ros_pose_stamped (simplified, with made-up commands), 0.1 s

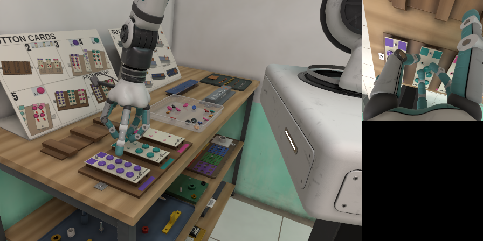R 471 -190 63, 13 7 -99, -85 -50 -15, 30, tips 0 -21 145, 103 -34 137, 16 17 146, -16 18 146, -104 -34 136. Base. Camera 264 410 393, 9 -91 -41, -99 -13 8
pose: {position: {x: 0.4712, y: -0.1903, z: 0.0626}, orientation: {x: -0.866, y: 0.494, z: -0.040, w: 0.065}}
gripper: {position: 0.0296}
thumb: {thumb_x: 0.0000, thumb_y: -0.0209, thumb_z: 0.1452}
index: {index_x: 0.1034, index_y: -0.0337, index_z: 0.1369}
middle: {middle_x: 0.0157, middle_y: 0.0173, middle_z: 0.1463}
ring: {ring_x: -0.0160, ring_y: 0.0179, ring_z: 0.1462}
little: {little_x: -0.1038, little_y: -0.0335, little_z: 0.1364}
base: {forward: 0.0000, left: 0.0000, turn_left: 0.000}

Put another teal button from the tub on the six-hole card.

pose: {position: {x: 0.4719, y: -0.1781, z: 0.0558}, orientation: {x: -0.865, y: 0.497, z: -0.037, w: 0.062}}
gripper: {position: 0.0150}
index: {index_x: 0.1033, index_y: -0.0337, index_z: 0.1370}
middle: {middle_x: 0.0120, middle_y: 0.0165, middle_z: 0.1453}
ring: {ring_x: -0.0123, ring_y: 0.0169, ring_z: 0.1451}
little: {little_x: -0.1035, little_y: -0.0334, little_z: 0.1366}
